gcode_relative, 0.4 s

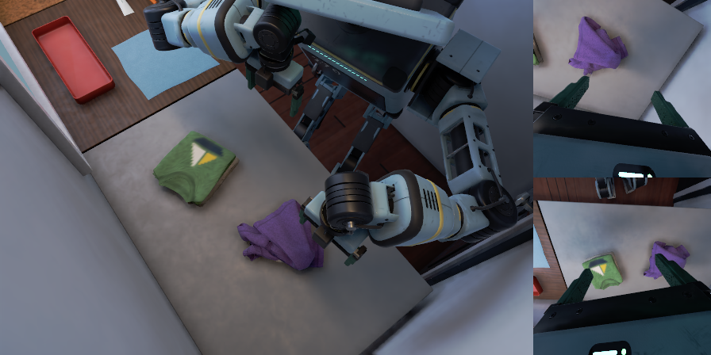R 362 -52 1079, 0 0 -100, 0 100 0, 110. L 550 232 1049, 0 0 -100, 11 99 0, 110. Base. Camera 818 265 1827, -35 -25 -90, -62 79 2

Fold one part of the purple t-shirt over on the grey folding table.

T2 G91 G1 X15.4 Y-11.6 Z0.1 A-0.1 B0.0 C-3.5 S110.0
M100 (base) -1.5 -22.0 3.5
